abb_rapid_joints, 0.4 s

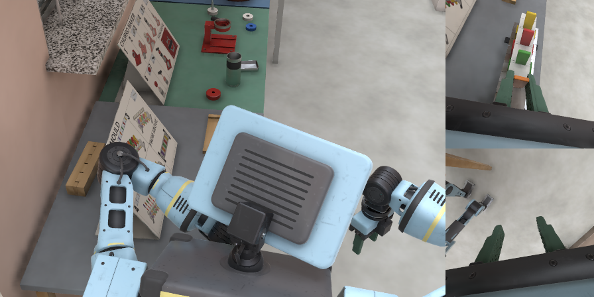R joints -36 120 83 123 106 -95 11, 417 -268 193, 0 -1 -100, 79 -62 1, 54. L joints 133 23 -104 136 -133 101 120, 466 89 142, 76 10 -64, 13 -99 0, 20. Torso joints 345. Base. Camera -515 -68 1316, 72 13 -68, 20 -98 2
T_ROB_R: MoveAbsJ [-35.9,119.6,83.3,123.4,106.2,-95.0,11.0], vmax, fine, tool0;
T_ROB_R: g_MoveTo 53.6;
T_ROB_L: MoveAbsJ [132.7,23.4,-104.3,135.8,-133.0,101.2,119.6], vmax, fine, tool0;
T_ROB_L: g_MoveTo 19.9;
Set_torso [344.9];
Set_base [0.0,0.0,0.0];

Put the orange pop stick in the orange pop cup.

T_ROB_L: MoveAbsJ [131.8,23.3,-105.2,135.6,-134.3,101.1,120.0], vmax, fine, tool0;
T_ROB_L: g_MoveTo 11.7;
Set_base [0.1,0.2,0.0];
